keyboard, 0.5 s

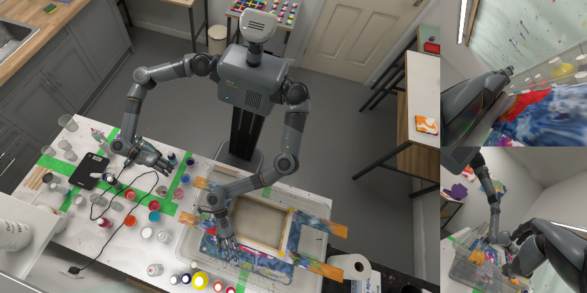R -238 998 400, 57 77 -27, 70 -63 -32, 55, tips 17 11 124, 27 82 125, 6 83 125, -16 82 121. L 40 1175 102, 16 89 -43, -30 46 84, 28, tips 58 -103 74, 33 -143 97, 6 -153 101, -22 -144 97. Base. Camera 1365, 1 89 46, 100 -1 0

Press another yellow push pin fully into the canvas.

L> d1 r4 s3
